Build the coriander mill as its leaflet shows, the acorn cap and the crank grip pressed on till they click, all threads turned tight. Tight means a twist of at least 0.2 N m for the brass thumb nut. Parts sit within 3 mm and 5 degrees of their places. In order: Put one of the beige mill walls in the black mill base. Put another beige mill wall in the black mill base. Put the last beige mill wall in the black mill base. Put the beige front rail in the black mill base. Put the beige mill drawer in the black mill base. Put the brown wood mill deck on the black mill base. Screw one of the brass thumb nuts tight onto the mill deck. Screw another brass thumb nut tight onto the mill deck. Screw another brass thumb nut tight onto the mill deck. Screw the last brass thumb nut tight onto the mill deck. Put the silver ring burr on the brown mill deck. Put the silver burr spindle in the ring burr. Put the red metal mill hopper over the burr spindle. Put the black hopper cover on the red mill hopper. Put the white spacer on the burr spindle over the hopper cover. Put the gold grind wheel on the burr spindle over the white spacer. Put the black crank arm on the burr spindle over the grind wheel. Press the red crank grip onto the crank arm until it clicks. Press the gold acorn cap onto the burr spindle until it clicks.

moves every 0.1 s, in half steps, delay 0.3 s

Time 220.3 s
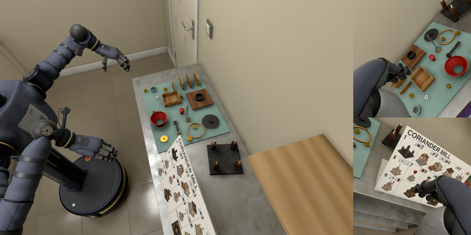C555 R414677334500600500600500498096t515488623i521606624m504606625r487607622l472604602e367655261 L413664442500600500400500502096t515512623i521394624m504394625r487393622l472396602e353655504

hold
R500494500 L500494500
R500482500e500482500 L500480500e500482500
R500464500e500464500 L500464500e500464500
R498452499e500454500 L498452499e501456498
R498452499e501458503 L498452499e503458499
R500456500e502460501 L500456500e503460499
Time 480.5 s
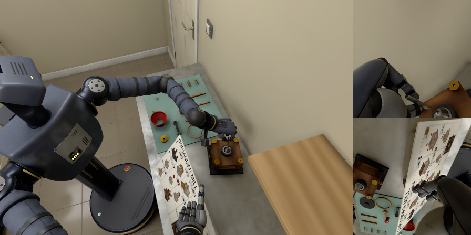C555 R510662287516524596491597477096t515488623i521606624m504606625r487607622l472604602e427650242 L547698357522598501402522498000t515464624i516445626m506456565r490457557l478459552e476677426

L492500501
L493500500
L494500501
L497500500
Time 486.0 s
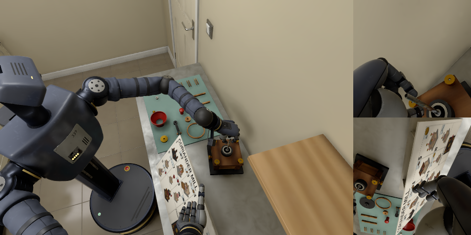C555 R510662287516524596491597477096t515488623i521606624m504606625r487607622l472604602e427650242 L549704358511599499401511497008t515470624i515438625m506456566r490458559l478459554e477677424

Li500501500m500500502l501500502
L498490499m500500502
L497474500l500500501
L496462499
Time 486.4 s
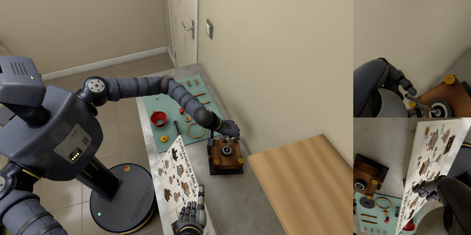C555 R510662287516524596491597477096t515488623i521606624m504606625r487607622l472604602e427650242 L549704358511599499401511497008t515470624i515436625m506457572r490459565l479461558e477677424

L494458501
L496462499
L497470500
L498480499
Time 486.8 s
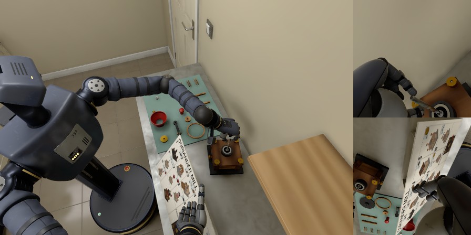C555 R510662287516524596491597477096t515488623i521606624m504606625r487607622l472604602e427650242 L549700358511599499401511497008t515470624i515436625m506457574r490460566l479461560e477675424

hold
hold
hold
Lt500501500i500498501m500500501
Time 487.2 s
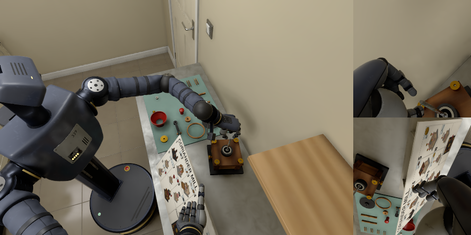C555 R510662287516524596491597477096t515488623i521606624m504606625r487607622l472604602e427650242 L548693357511599499401511497008t515470624i515436625m506457574r490460566l479461560e479673423

Lt500510502i500487503m499499512
Lt500525502i502474502m498485535
Lt500536500i505467499m497456548
Lt500533497i505471497m499442539
Lt500521496i507482496m502455517
